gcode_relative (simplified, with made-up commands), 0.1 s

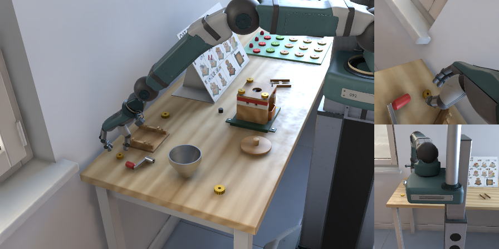R 293 -694 48, 0 0 -100, 30 -96 0, 37, tips 15 21 124, 21 73 126, 4 73 126. Base. Camera 1195 15 849, -75 -38 -54, -42 91 -5

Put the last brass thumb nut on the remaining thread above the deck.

G91 G1 X-0.2 Y0.4 Z-8.2 A0.0 B0.0 C0.0 S37.4
